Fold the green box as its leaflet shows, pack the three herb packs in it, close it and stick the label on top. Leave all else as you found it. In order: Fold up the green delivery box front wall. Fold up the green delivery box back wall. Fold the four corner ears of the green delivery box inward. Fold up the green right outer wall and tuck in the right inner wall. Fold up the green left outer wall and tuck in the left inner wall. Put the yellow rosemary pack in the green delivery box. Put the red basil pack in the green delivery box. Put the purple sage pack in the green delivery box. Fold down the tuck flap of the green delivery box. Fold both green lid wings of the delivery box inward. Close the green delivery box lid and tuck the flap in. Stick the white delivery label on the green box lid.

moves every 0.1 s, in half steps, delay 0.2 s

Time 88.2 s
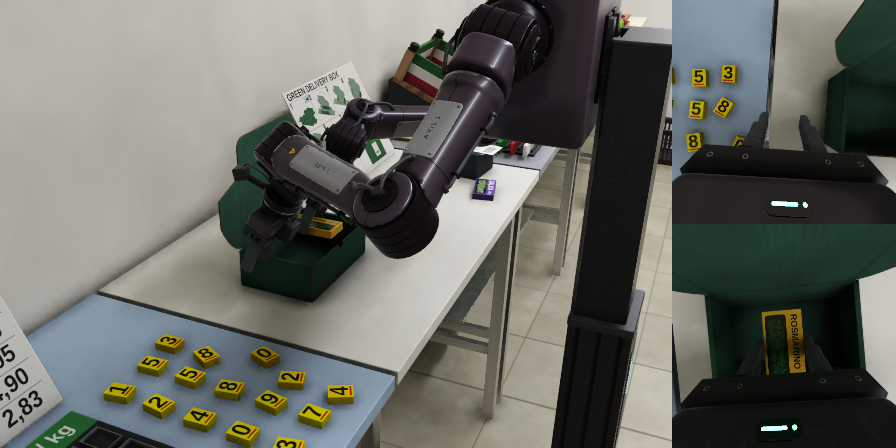C524 R486669627464591519545499589053e580621659 L463663572462590519545500590044e522602489

R502498500
R500502500
R489518506
R477540515
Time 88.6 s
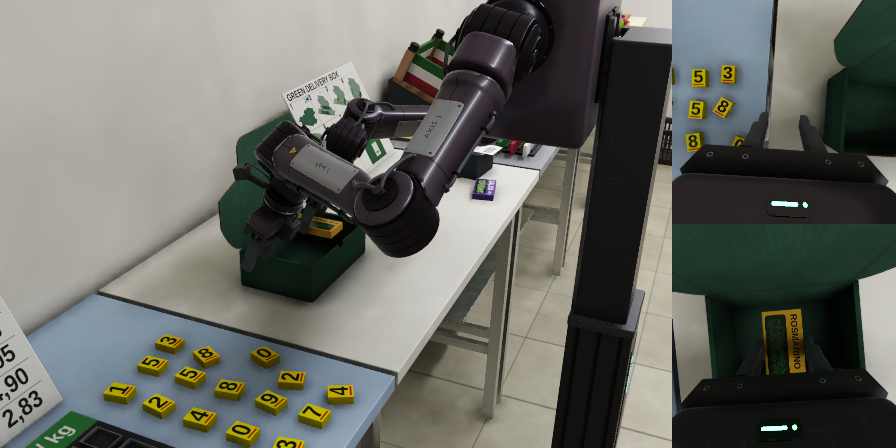C524 R486670627464591519545500589053e580621659 L463663572462590519545500589044e522602489

R477558517
R483568514
R492564508
R500552502e484490503
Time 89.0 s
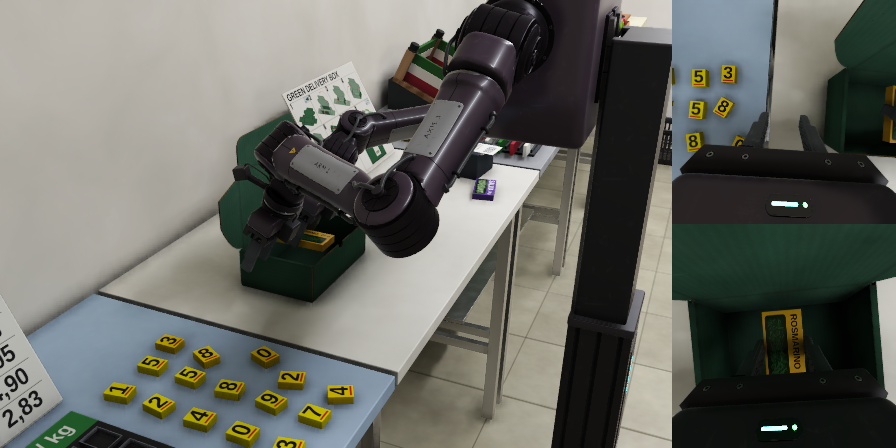C524 R481682630464591519545499589053e575617663 L463663572462590519545500589044e522602489

R504538499e488492501
R504528501e491496498
R504518499
R504510501500500500508
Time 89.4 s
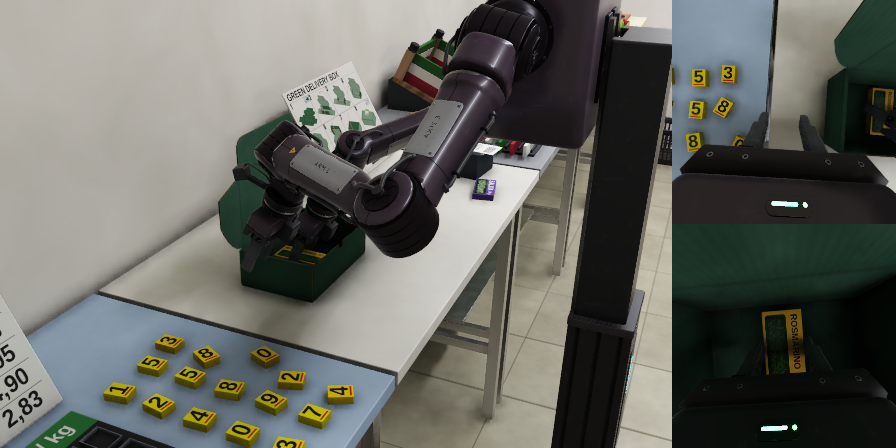C524 R480692631464591519545499589053e573615664 L464663572462590519545500589044e522602489

R502502500
hold
hold
hold
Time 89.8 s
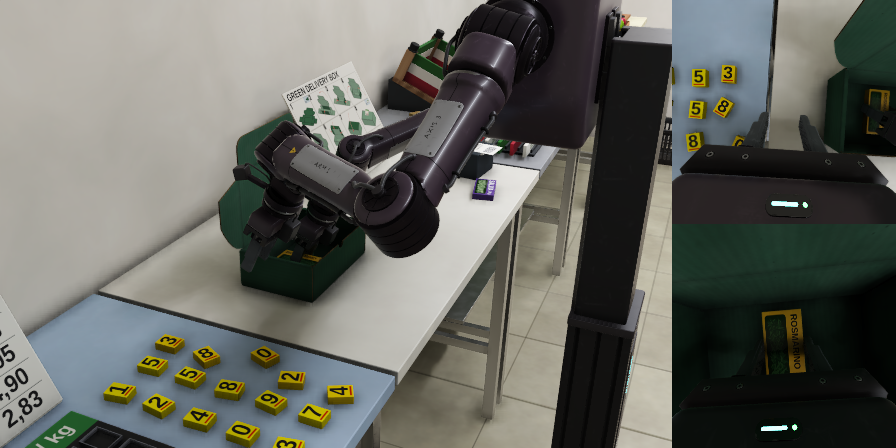C524 R481693631464591519545499589056e573615664 L464663572462590519545500589044e522602489

hold
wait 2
R510482498
R519460492
R531428485
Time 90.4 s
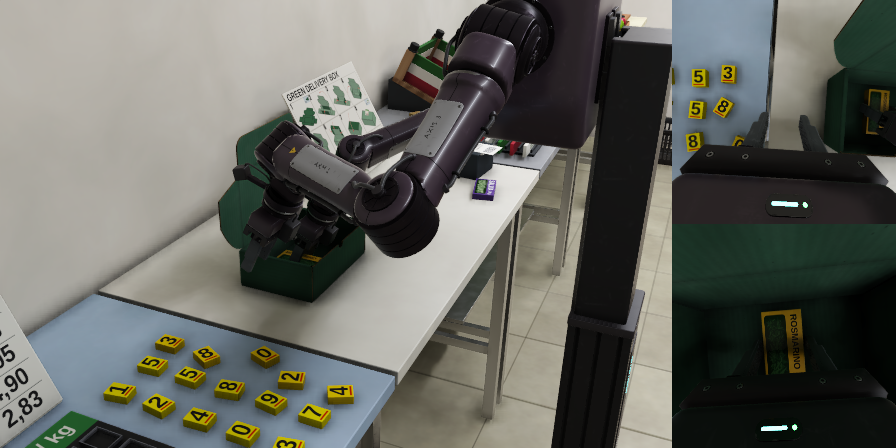C524 R481693630464591519545499589061e573616664 L463663572462590519545500589044e522602489

R542406485500502500523
R547404498500506500500
R551418517500512500500
R555450553500524500500
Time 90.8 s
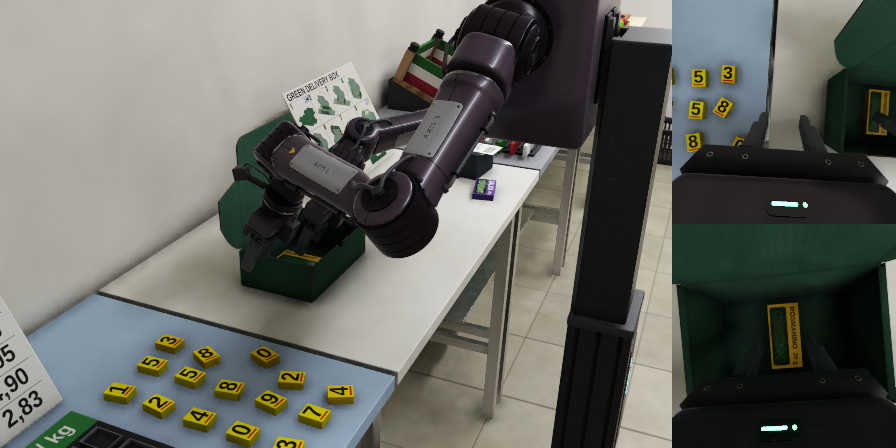C524 R488676627464591519546500589061e582621662 L463663572462590519545500589044e522602489

R558480586500536500500
R560496605500544500500
R560502612502546500500
R560504612502546500500e548504506
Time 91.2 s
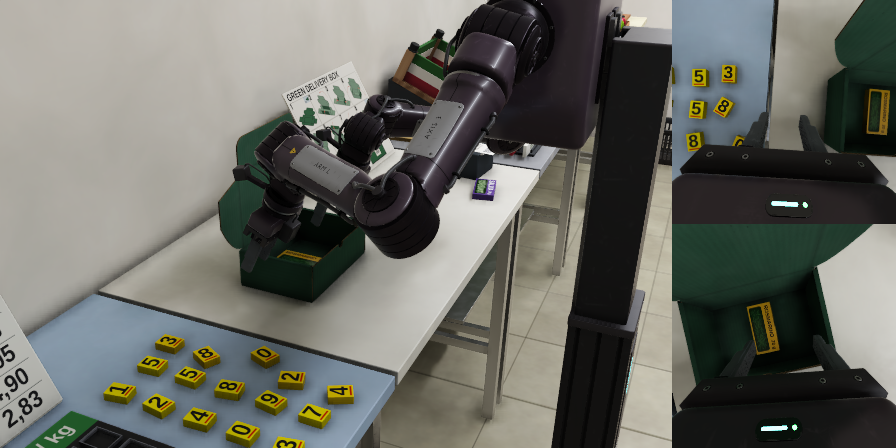C524 R500667641468591525563501578084e598627659 L463663571462590519545500589044e522602489

R561504609500544500500e546502502
R566510604500544500500e548500504
R571516601502546500500
R575522600502548500500
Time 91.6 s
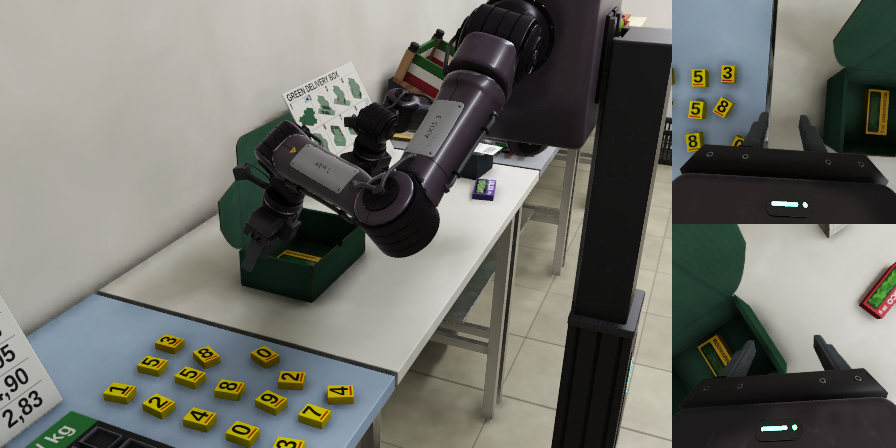C524 R513668665479591534586501551084e610627660 L463663572462590519545500589044e522602489

R576524596500548500500
R578526595500546500500
R576524592502546500500
R567522581502540500500
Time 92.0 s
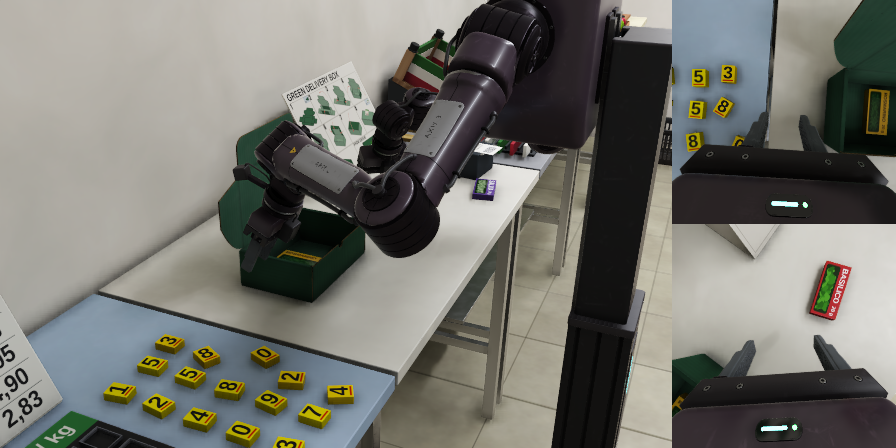C524 R530673687493591540599500517084e621626662 L464663572462590519545500589044e522602489

R555518566500532500500
R536510541500520500500
R516504517500510500500
R507500505
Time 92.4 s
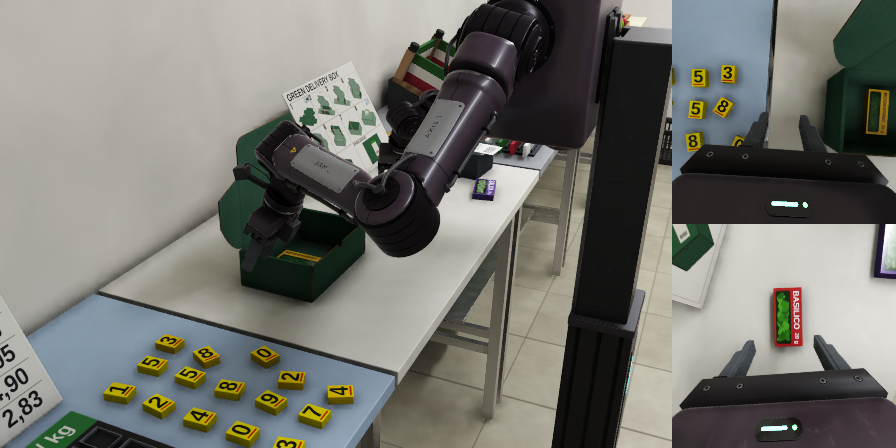C524 R543678704504591540599500489084e626625662 L464663572462590519545500589044e522602489

hold
hold
R502514508500500500497
R502532516500500500496
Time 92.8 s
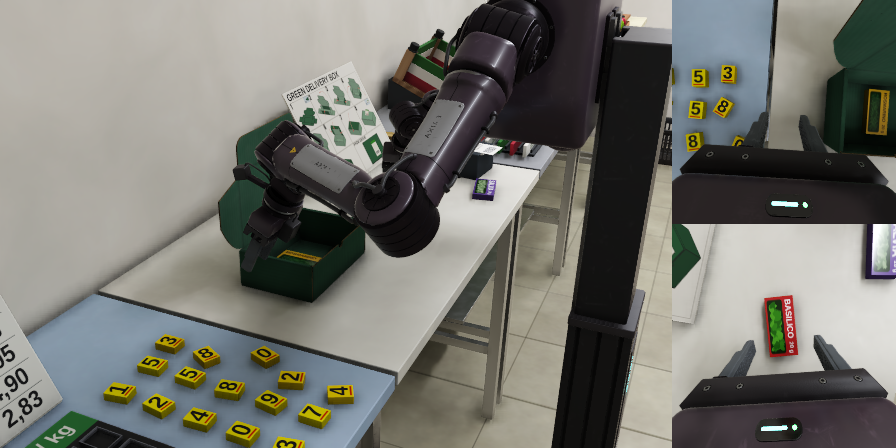C524 R544678705505591540599500486084e626625661 L464663572462590519545500589044e522602489

R501546522
R500550527e490480545
R503546524
R504538518500500500497
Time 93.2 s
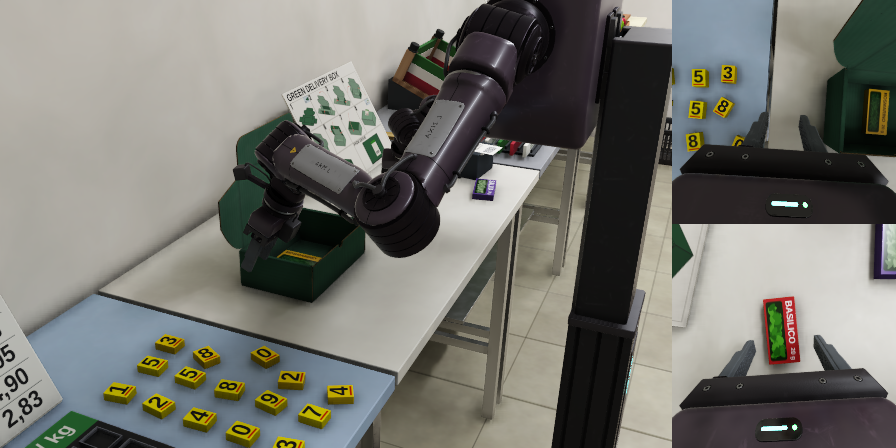C524 R544686709506591540599500486083e625622669 L464663572462590519545500589044e522602489

R504524509
R503508503500500502497
R504502499
hold
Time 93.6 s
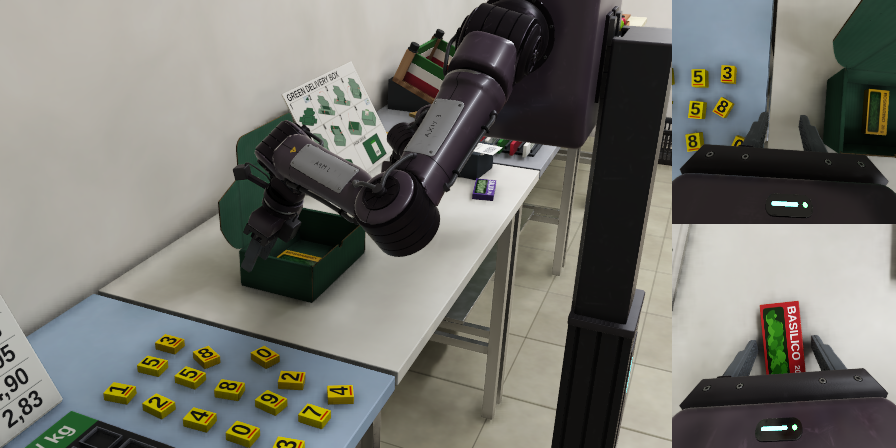C524 R544694713506591540599500486074e625620673 L464663572462590519545500589044e522602489

hold
R500500500500500500497
hold
R502500500500500500497
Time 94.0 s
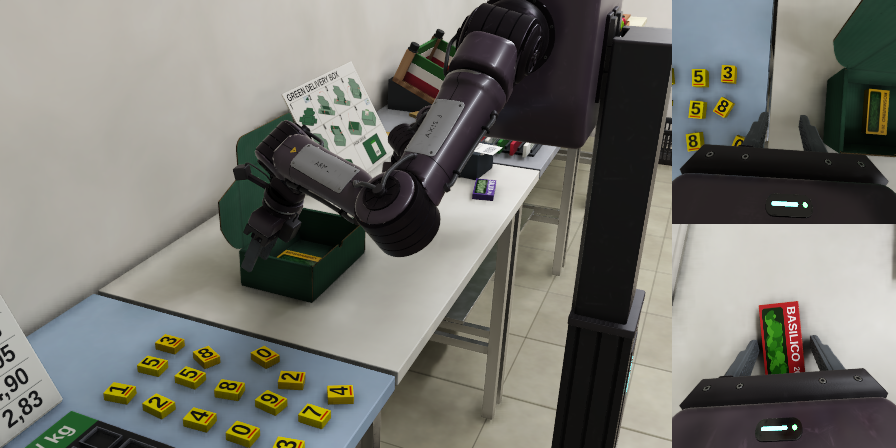C524 R545694712506591541599500486071e625619673 L464663572462590519545500589044e522602489

hold
R502500500500500500497
hold
R502500500500500500497
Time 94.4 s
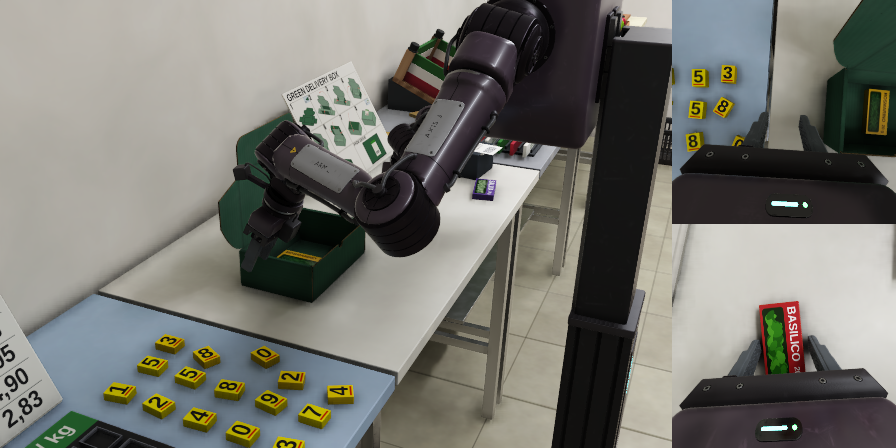C524 R544694712506591541599500486065e625619673 L464663572462590519545500589044e522602489

hold
R502500500500500500497
hold
R502500500500500500497
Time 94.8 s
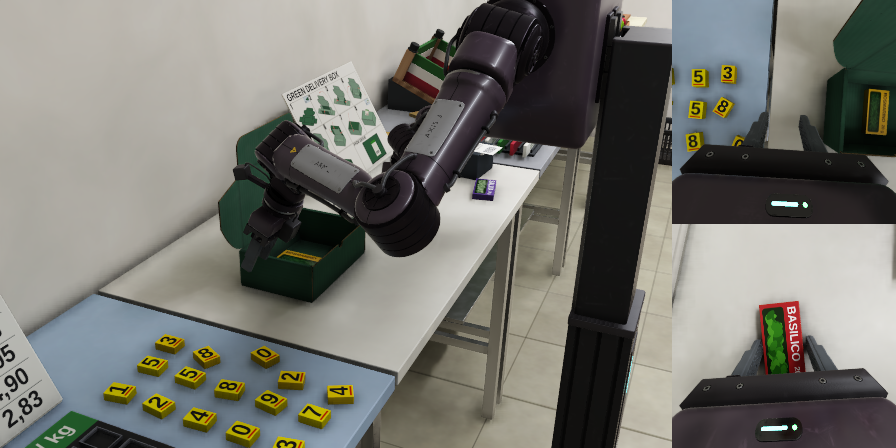C524 R544694712506591541599500486059e625619673 L464663572462590519545500589044e522602489

hold
R502500500500500500497
hold
hold
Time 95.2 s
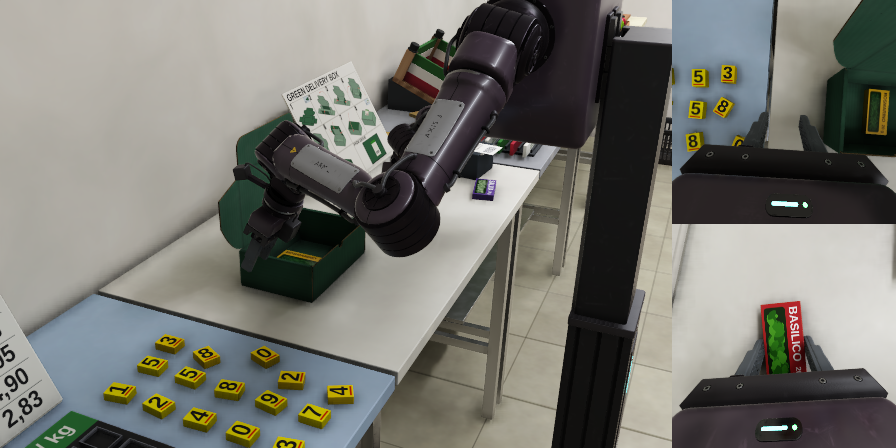C524 R544694712506591541599500486054e625619673 L464663572462590519545500589044e522602489

hold
R499482494
R492464483500498500497
R478448464500492500496
R463440445500484500508
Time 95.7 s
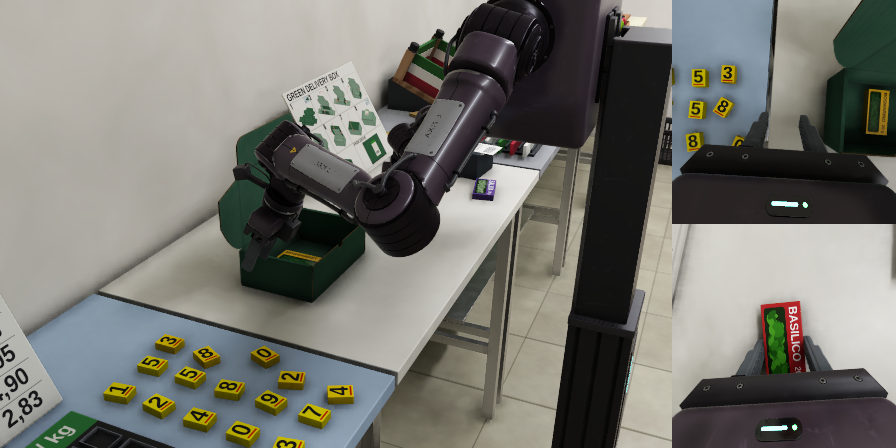C524 R544691712506591541599500486054e625621671 L464663572462590519545500589044e522602489

R451444427500472500500
R443454416500464500500
R439462411500462500500
R439464409500460500500
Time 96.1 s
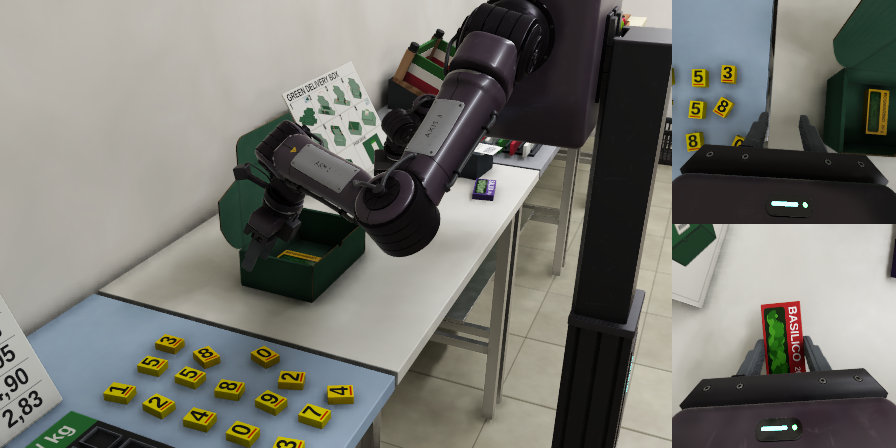C524 R535680698499591541600500503053e621624666 L464663572462590519545500589044e522602489

R441464411500460500500
R441466411498460500500e448514479
R440470407498462500500
R440480407500464500500
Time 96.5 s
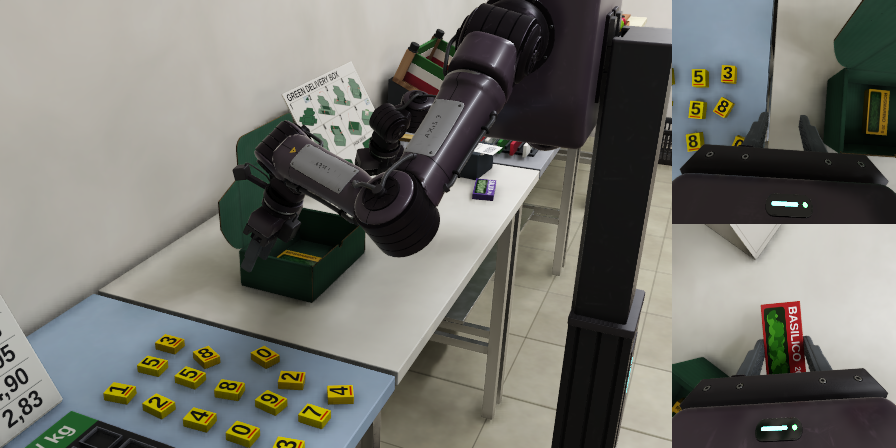C524 R521672678487591539594500533053e612626662 L463663572462590519545500589044e522602489

R442490404500466500500
R442496404498468500500
R444500404498470500500
R443502402500470502500
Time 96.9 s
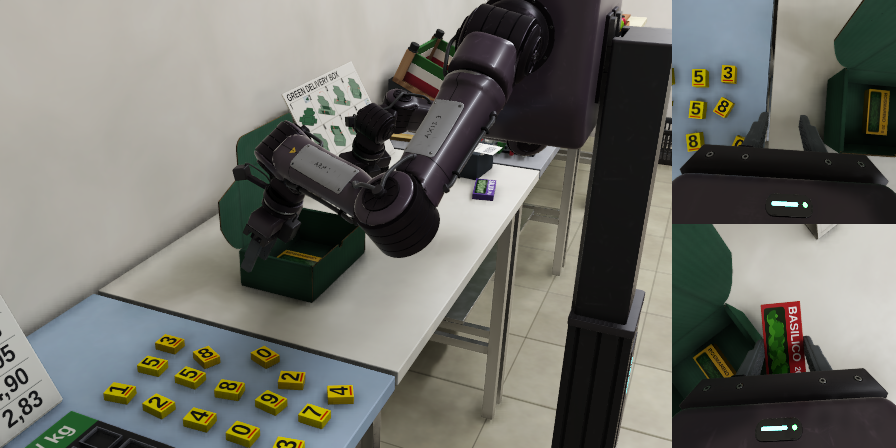C524 R507668657477591534582499558053e600627660 L463663572462590519545500590044e522602489

R442502402500468502500
R442502404498468500500
R444500404498470500500e423478476
R446500405498470500500e421472476
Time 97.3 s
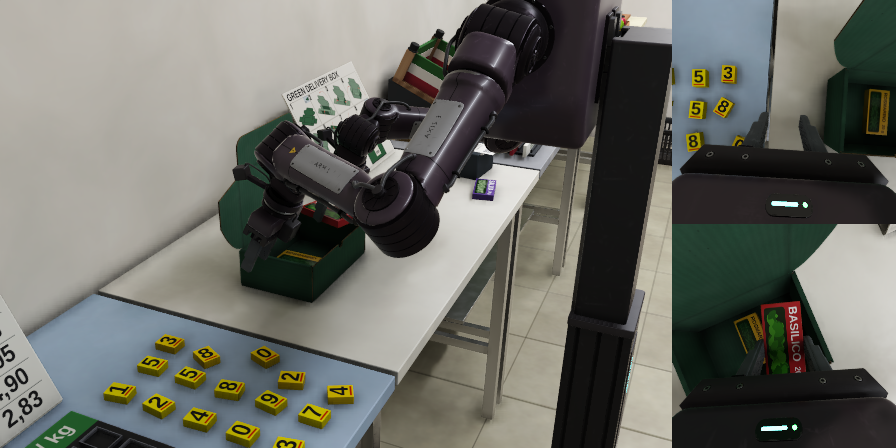C524 R493669635470591528566499575053e585624657 L463663572462590519545500589044e522602489

R453500418498474500500
R463498436498480500500
R480498464498488502500
R495498487500494502500
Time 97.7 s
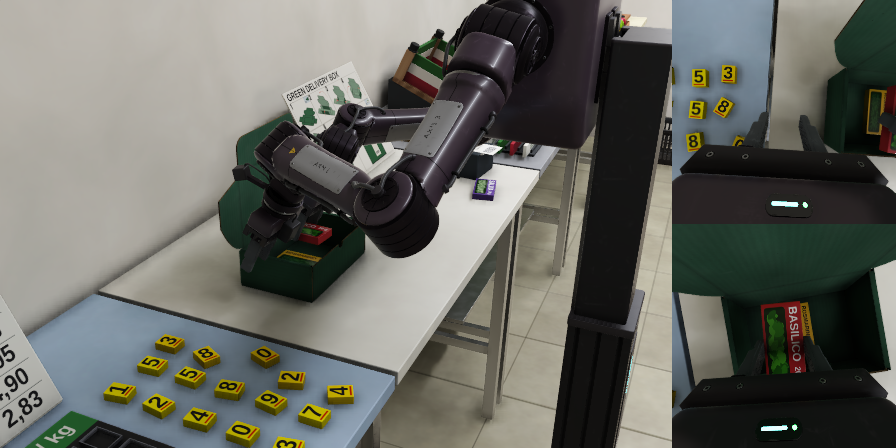C524 R481669615465591520549499587053e570618652 L463663571462590519545500590044e522602489

R504498499500498500500
hold
hold
R502500500
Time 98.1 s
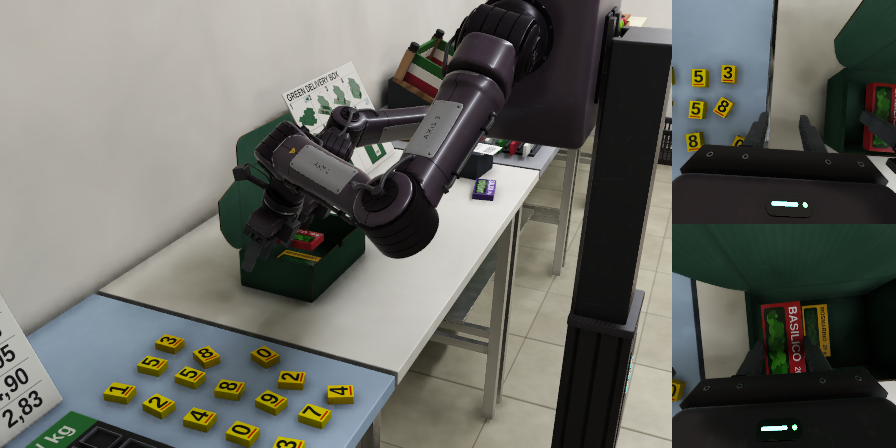C524 R479669612464591519545500589053e569618652 L464663572462590519545500589044e522602489

R500502500
R493520506
R486544509
R487562507
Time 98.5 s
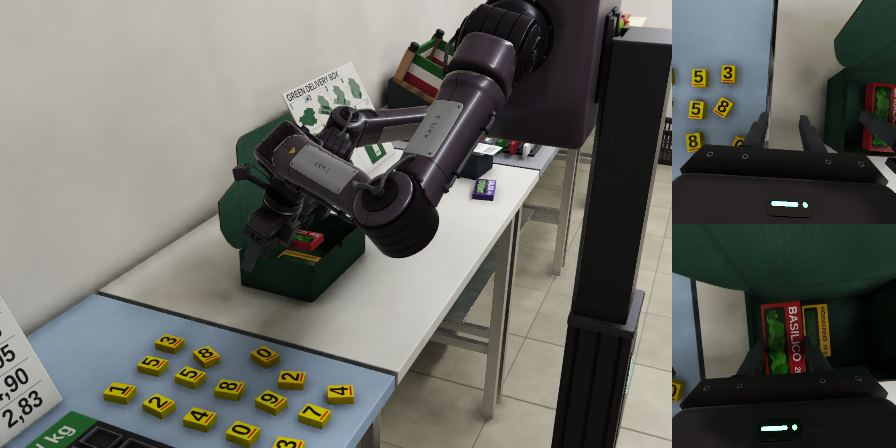C524 R478670612464591518545500589053e568617652 L463663572462590519545500589044e522602489

R490570502
R496562499
R499548496
R503536497
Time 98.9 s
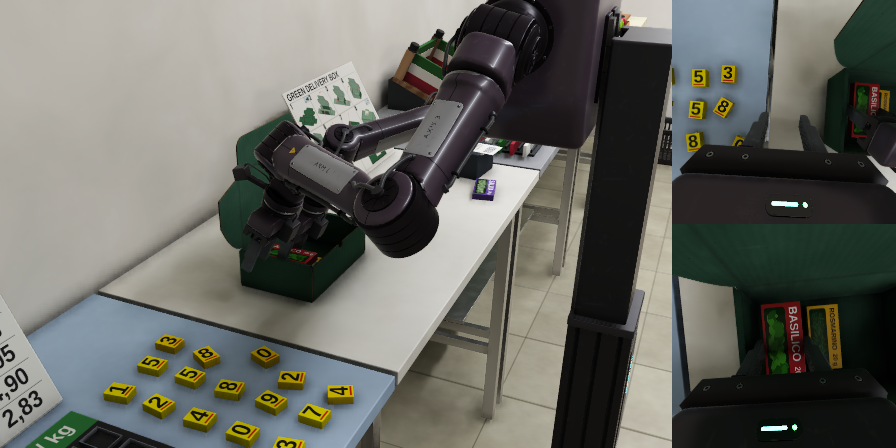C524 R475685613464591519545499589053e564614652 L463663572462590519545500589044e522602489

R504526501
R505516503
R505510505500500500510
R505508505502500500507
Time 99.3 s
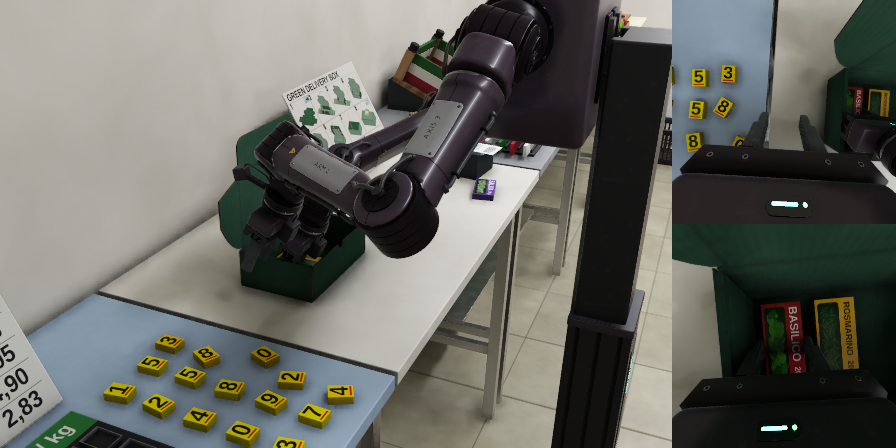C524 R475692612463591518545501589053e564614651 L464663572462590519545500589044e522602489

hold
hold
hold
hold
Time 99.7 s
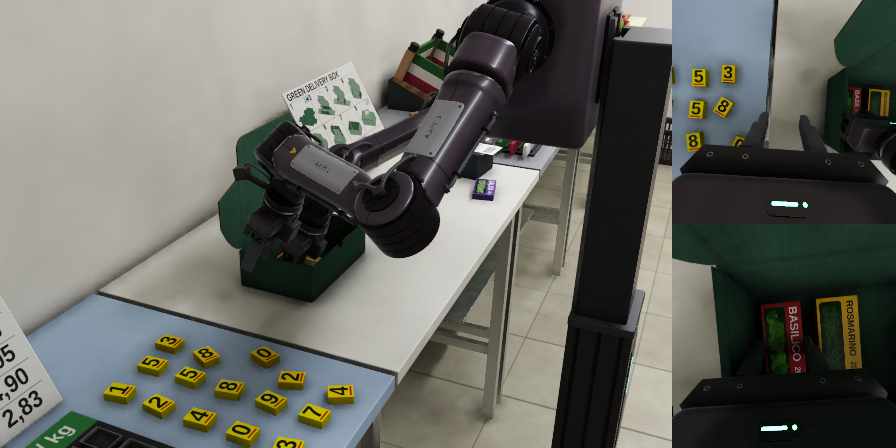C524 R475692612464592516545502589058e564614651 L464663572462590519545500589044e522602489

hold
hold
R511488502
R520466498e504502509
R534430486
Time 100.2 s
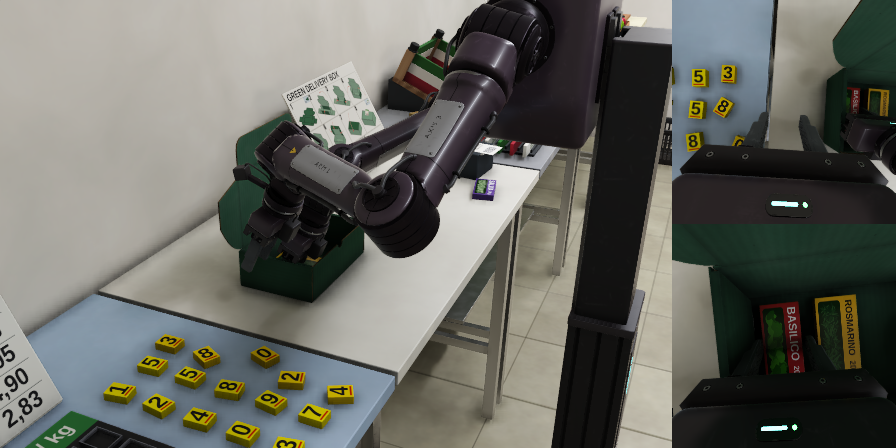C524 R475692613464592517545502589060e565614652 L464663572462590519545500589044e522602489

R543404482502500500524
R550404495502504500500
R553418517502508500500
R557448553502512500500
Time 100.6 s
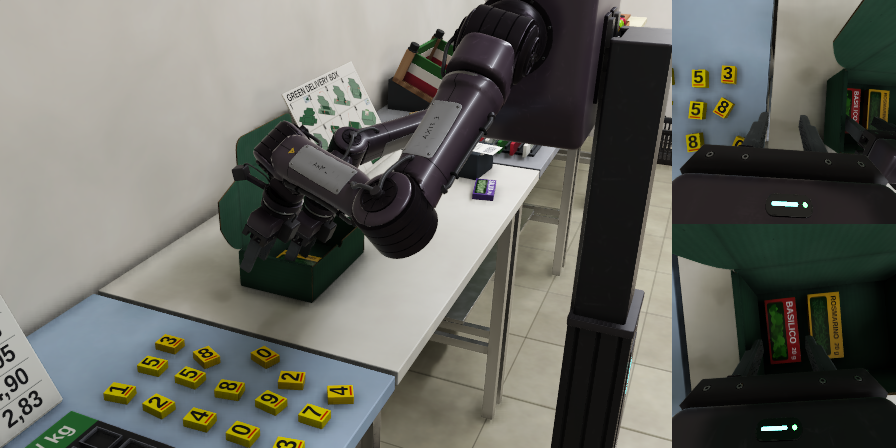C524 R482676610464592518545501589060e572619653 L463663572462590519545500589044e522602489

R562478587500518500500
R566494606500522500500
R567500610502524500500
R567502608502524500500
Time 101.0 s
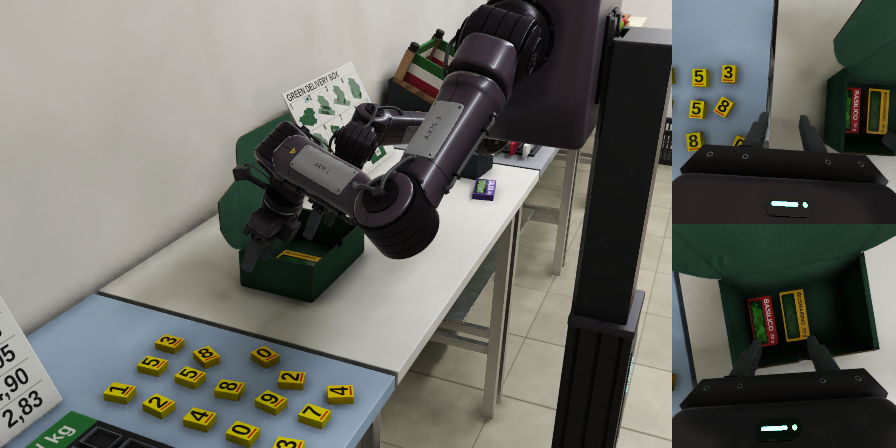C524 R495667623466591521554501584080e589626655 L463663571462590519545500589044e522603489

R567502608502524500500e572504521
R565502609500524500500e569500515
R567504608500524500500e570498513
R572506603500524500500
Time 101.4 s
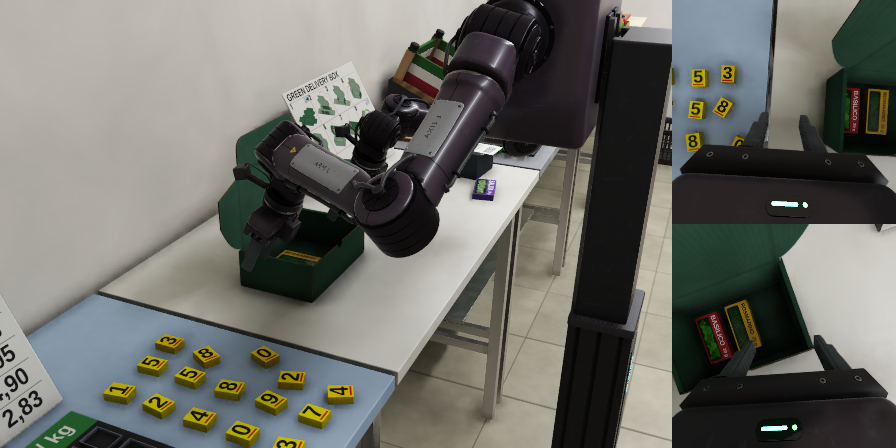C524 R509667647470591528569500573084e607627660 L464663572462590519545500589044e522602489

R579506597502526500500
R585508590502530500500
R592510584500532500500
R596512581500532500500
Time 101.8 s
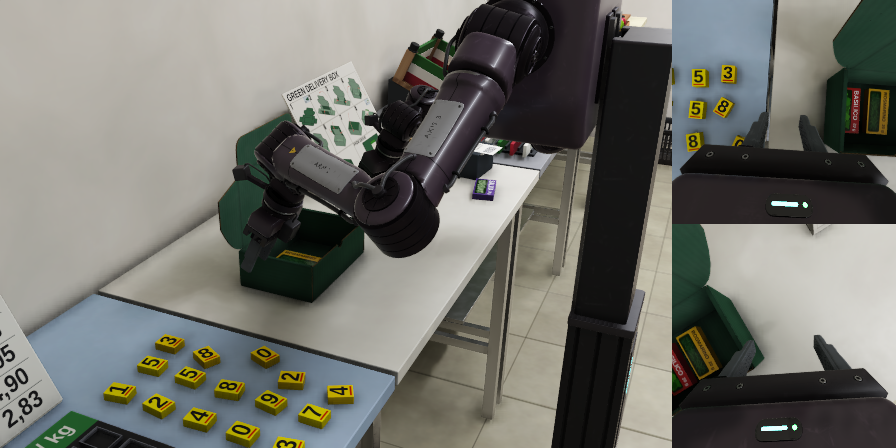C524 R526669669476591533582500558084e625625662 L463663572462590519545500589044e522602489

R596512581502532500500
R596512581502532500500e559472499
R595512579500534500500e554476492
R595512579500534500500e550476487
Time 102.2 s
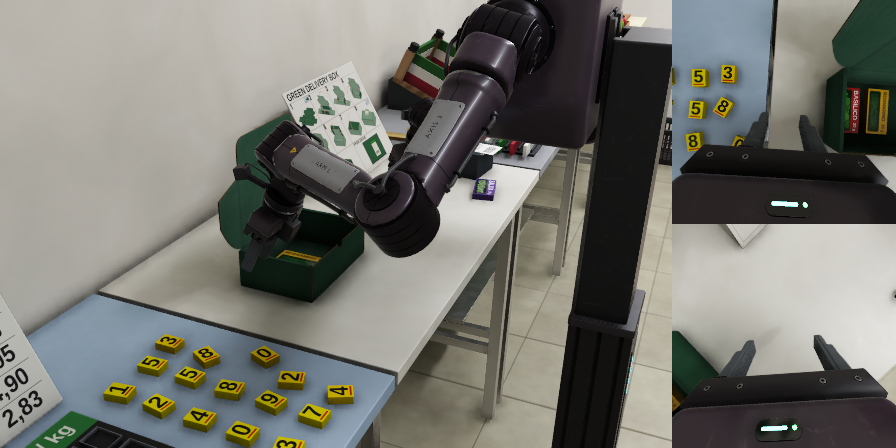C524 R547671687485591538593500536084e642619662 L464663572462590519545500589044e522603489

R597512579500532498500e546476486
R597512579502532498500e538478486
R595512579502532500500e531484485
R595512579500534500500e523490485
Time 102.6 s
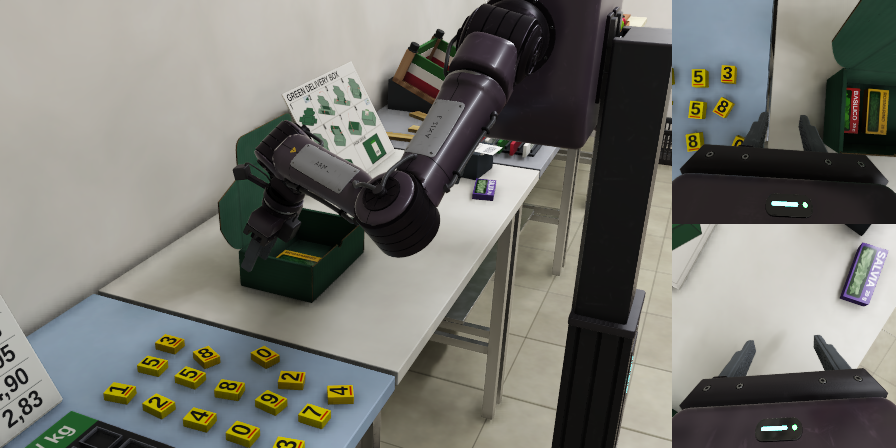C524 R568674705495592540599500511084e652613659 L464663572462590519545500589044e522602489

R595510577500534500500e514492489
R588510573502530500500
R577510563502526500500
R552506542500518500500
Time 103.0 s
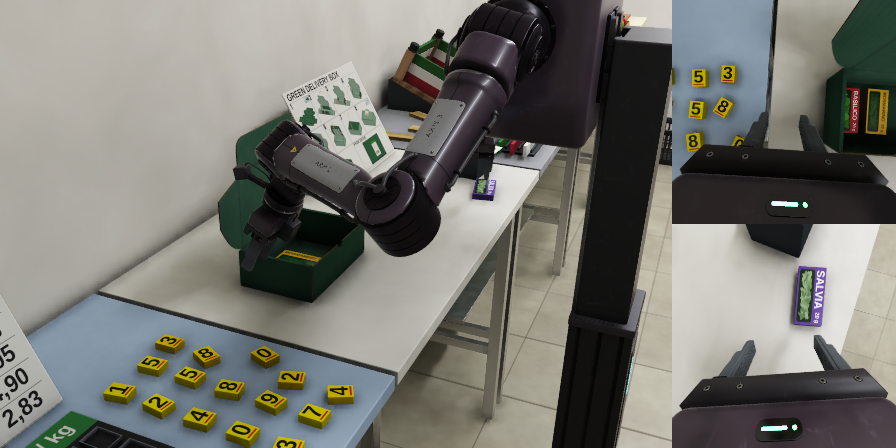C524 R589677723505591540599500486084e657611656 L464663572462590519545500589044e522602489

R527502521500508498500
R511498506
R504498499502502500500
R502498498
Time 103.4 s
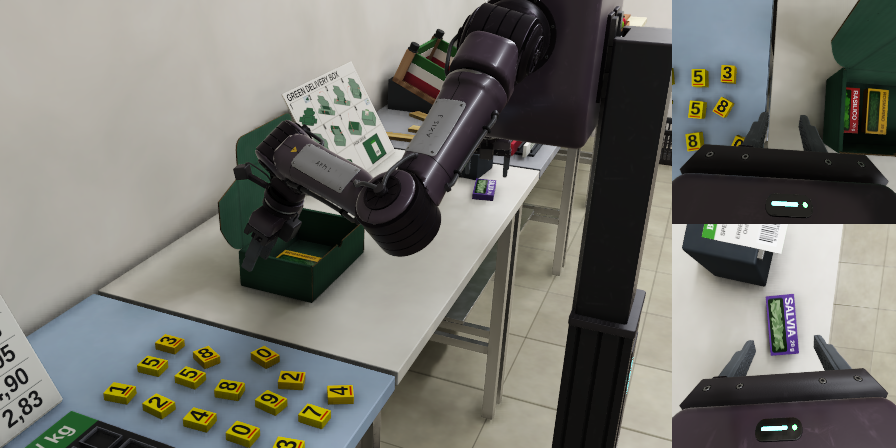C524 R599678731510591539597500475084e656611656 L464663572462590519545500589044e522602489

hold
hold
hold
R500514508500498500497
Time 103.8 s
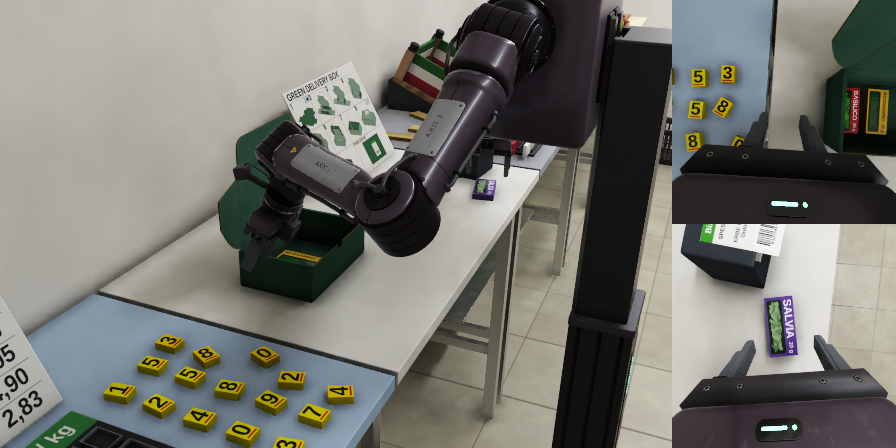C524 R599678731511591540597500474084e657611655 L464663572462590519545500589044e522602489

R500532516500498500496
R500546520
R503550524
R505546523500500502497e495488532
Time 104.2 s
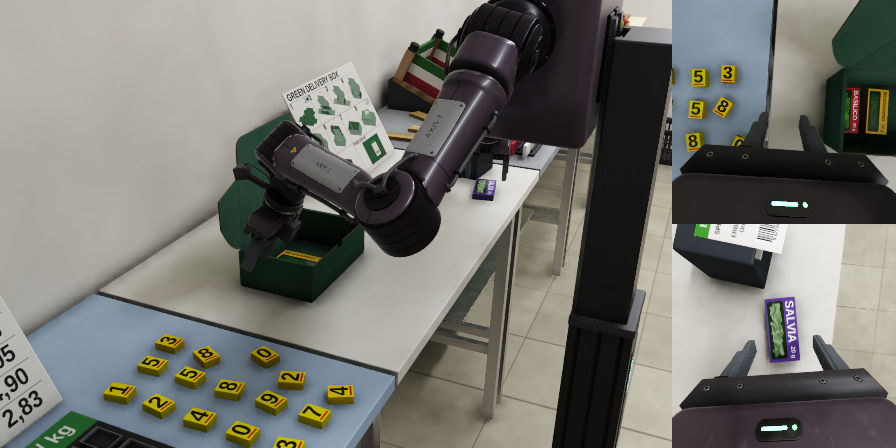C524 R599685734511591539597499475080e657609660 L464663572462590519545500589044e522602489

R506538517
R504522509500500500497
R502508502
R502502498
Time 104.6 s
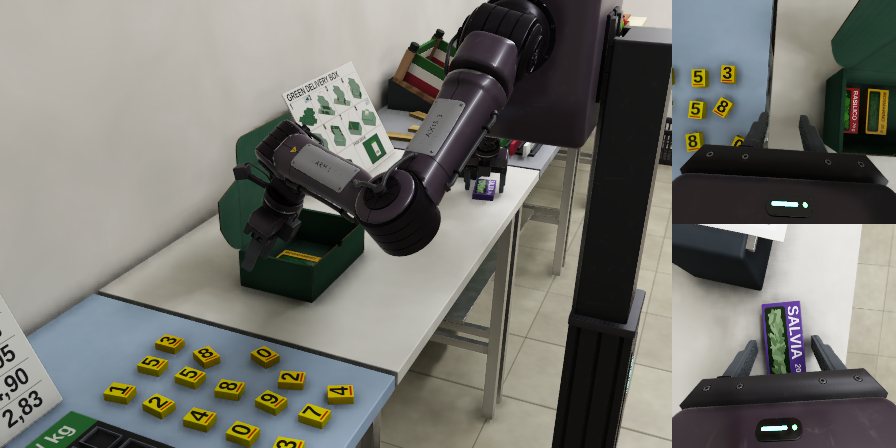C524 R600693738510591539597500475074e655608665 L464663572462590519545500589044e522602489

hold
hold
R502500498500500500497
R502500498500500500496
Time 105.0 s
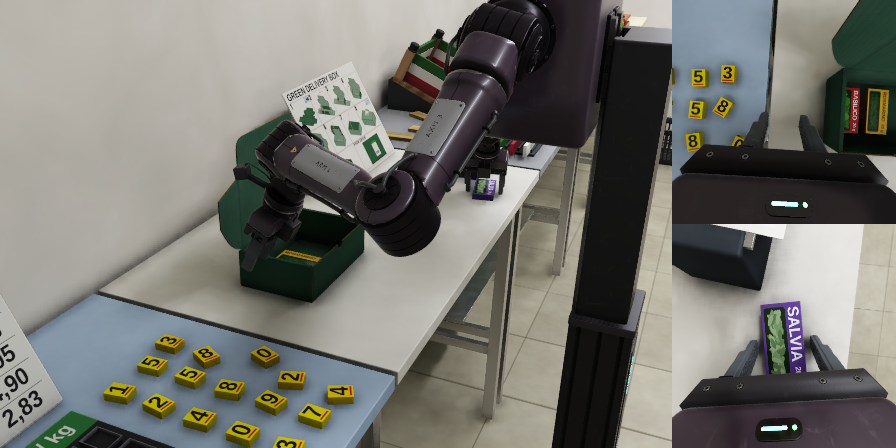C524 R600694738510591539597500475074e655608665 L464663572462590519545500589044e522602489

R502498498500500500497
hold
R500498500500500500497
hold
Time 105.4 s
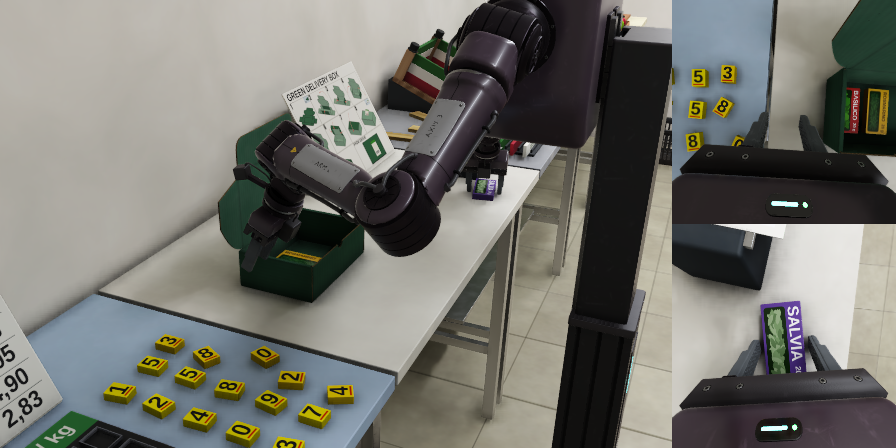C524 R600694738510591539597500475068e656608665 L464663572462590519545500589044e522602489

R502500500500500500497
R502500498
R502498498500500500497
hold
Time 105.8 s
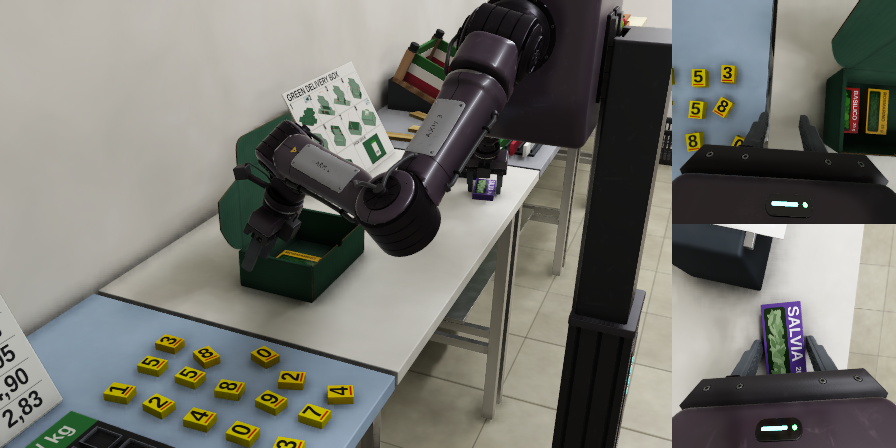C524 R600694738510591539597500475062e655608665 L464663572462590519545500589044e522602489

R502498500500500500497
hold
R500500498500500500497
hold
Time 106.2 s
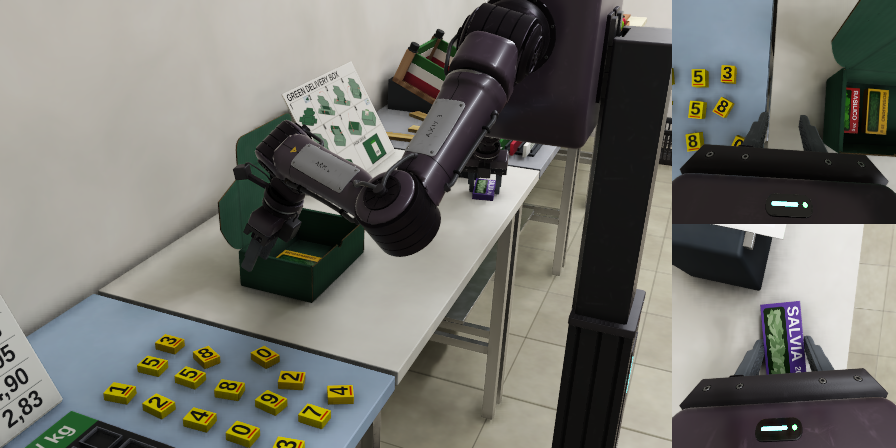C524 R600694738510591539597500475056e655608665 L464663572462590519545500589044e522602489

R502500498500500500497
hold
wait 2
R494486491
R481470480500498500500
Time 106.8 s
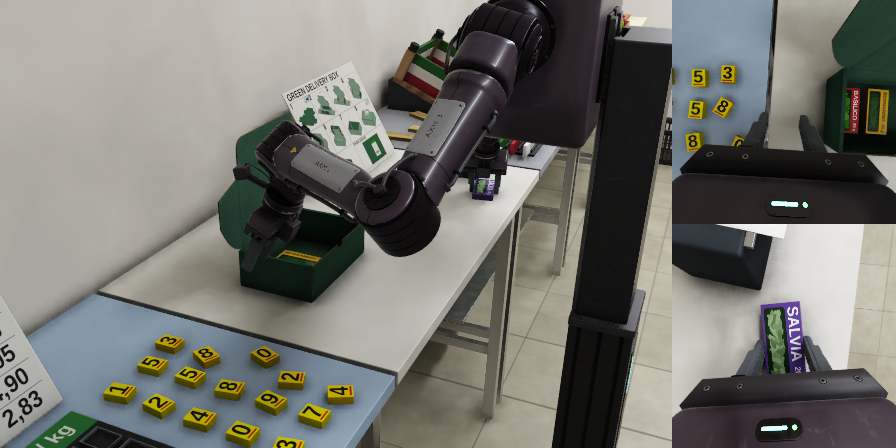C524 R600694738510591539597500475053e655608665 L464663572462590519545500589044e522602489

R461454464500494500500
R445446447500488500500
R430454434502476500500e499506494
R422470425500466500500e500496510
